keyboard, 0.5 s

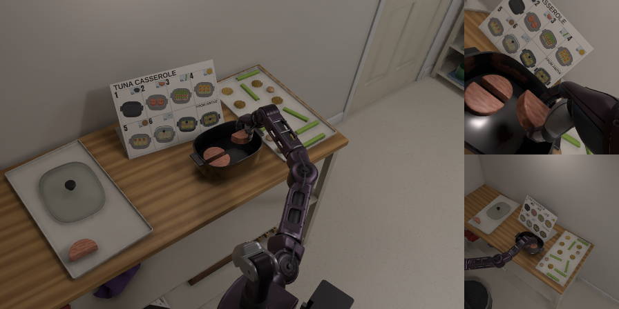R 128 1264 1243, 0 100 0, -58 0 81, 41, tips 13 10 105, 20 64 106, 5 64 105, -9 36 47, -18 35 43. Base. Camera 1398, 5 74 67, 100 -6 0

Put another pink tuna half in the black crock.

> f38 q1 x15
